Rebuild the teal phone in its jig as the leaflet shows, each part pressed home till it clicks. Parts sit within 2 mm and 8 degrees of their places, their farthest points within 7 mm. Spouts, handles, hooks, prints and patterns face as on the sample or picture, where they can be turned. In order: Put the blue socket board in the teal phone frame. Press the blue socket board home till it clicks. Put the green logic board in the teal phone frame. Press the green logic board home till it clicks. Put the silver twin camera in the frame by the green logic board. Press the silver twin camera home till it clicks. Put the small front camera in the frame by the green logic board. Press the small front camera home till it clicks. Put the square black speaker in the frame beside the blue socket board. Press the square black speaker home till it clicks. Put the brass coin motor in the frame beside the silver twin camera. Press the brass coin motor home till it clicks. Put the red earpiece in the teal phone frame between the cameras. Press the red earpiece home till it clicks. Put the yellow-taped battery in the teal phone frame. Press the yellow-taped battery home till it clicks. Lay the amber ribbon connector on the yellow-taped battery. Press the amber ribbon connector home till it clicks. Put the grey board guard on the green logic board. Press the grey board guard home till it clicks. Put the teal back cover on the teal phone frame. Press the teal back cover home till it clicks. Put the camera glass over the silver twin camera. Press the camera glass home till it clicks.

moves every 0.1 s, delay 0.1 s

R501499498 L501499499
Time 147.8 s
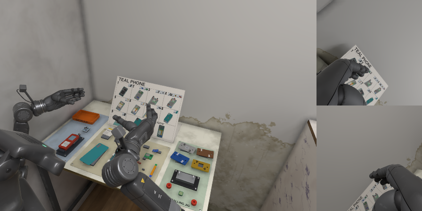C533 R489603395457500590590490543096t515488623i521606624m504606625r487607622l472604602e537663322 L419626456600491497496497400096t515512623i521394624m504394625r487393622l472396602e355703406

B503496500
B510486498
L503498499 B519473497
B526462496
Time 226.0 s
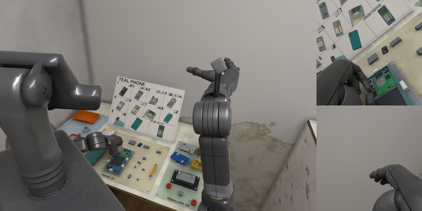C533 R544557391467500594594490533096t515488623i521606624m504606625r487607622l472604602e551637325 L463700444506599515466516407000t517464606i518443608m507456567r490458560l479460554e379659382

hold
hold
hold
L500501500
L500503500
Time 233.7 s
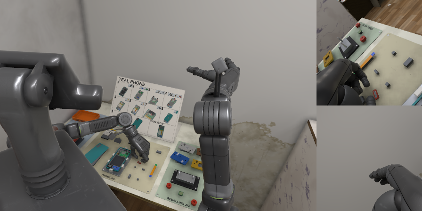C533 R545557391467500594594490533096t515488623i521606624m504606625r487607622l472604602e551637326 L492701434502600499418503557009t517470606i518436608m507457574r490460566l479461559e406650415

L500508499
L500505499
L500503499
hold
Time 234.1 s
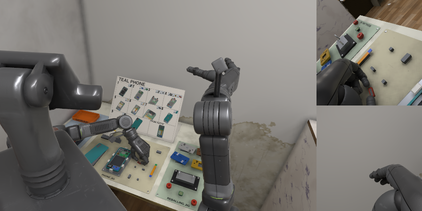C533 R545557391467500594594490533096t515488623i521606624m504606625r487607622l472604602e551637326 L492705434502600499418503557009t517470606i518436608m507457574r490460566l479461559e406651414

L500499498
Lt500498501i500503500
Lt500495501i500505500
Li500505500
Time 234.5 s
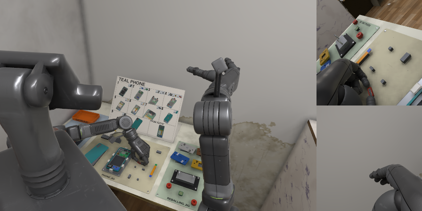C533 R545557391467500594594490533096t515488623i521606624m504606625r487607622l472604602e551637326 L492706433502600499418503557007t517469607i518437608m507457574r490460566l479461559e406651414

Lt500498500
Lt501499498i501503498r500500499
Lt501497497i501505497m500500497r500500497l500500497
hold
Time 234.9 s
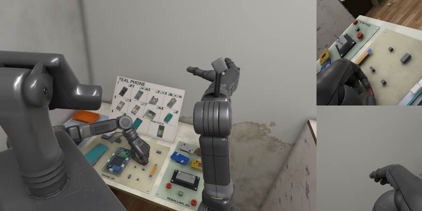C533 R545557391467500594594490533096t515488623i521606624m504606625r487607622l472604602e551637325 L492706433502600499418503557006t518469607i518439609m507457574r490460566l479461559e406651414

L500499499t500495498m500500497r500500497
Li501505498m500500497r500500497l501500498
Lm500500497l501499498
Lm500500497r500500497l500499498
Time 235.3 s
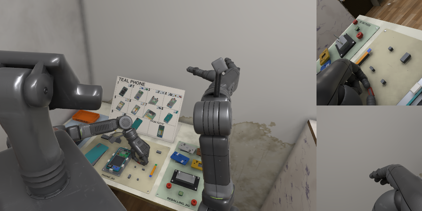C533 R545557391467500594594490533096t515488623i521606624m504606625r487607622l472604602e551637326 L492706433502600499418503557006t518469607i518439608m507457570r490460562l479460556e406651414

Lm500500497l500500498
L500497499
L500494499m500500497r500499498l500499498
L499488500500499500500
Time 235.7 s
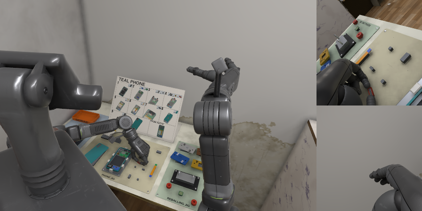C533 R545557391467500594594490533096t515488623i521606624m504606625r487607622l472604602e551637326 L492705433502600499418503557006t518469607i518439608m507456566r490461559l479460554e406651414

L498482501500496501500
L490479507500493501500m500499499r500498499
L478483516500491500500
L468489525500490500500
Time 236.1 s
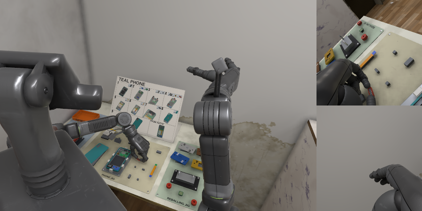C533 R545557391467500594594490533096t515488623i521606624m504606625r487607622l472604602e551637326 L491700435502600499415502553006t518469607i518439608m507456565r490459558l478459552e404649415

L463495529500489500500
L466499528500489500500
L472503522500491500500
L482505514500494500500
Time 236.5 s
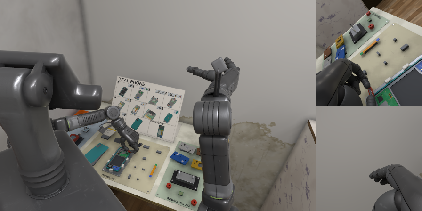C533 R544557392467500594594490533096t515488623i521606624m504606625r487607622l472604602e551637325 L476698447502600499408502538006t518469607i518439608m507456564r490458557l478459552e392642414

L492505506
L499504501501499500500
hold
hold
